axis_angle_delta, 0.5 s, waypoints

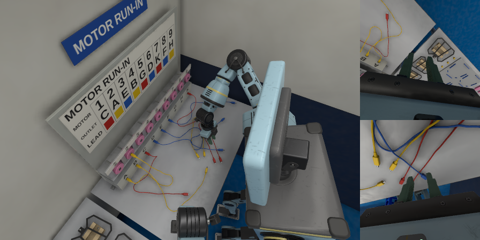R 269 -313 878, -31 12 -94, -39 -92 1, 30. L 361 203 1145, 10 2 -100, -15 99 0, 30. Base. Camera 355 273 1910, 10 -56 -83, -99 -17 -1

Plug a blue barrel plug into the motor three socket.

right position: -5.5 2.0 -3.3; rotation: 0.05 0.31 0.95 33.5
left position: 0.0 0.0 0.0; rotation: -0.44 0.88 -0.18 0.1
base: 0.0 0.0 0.0
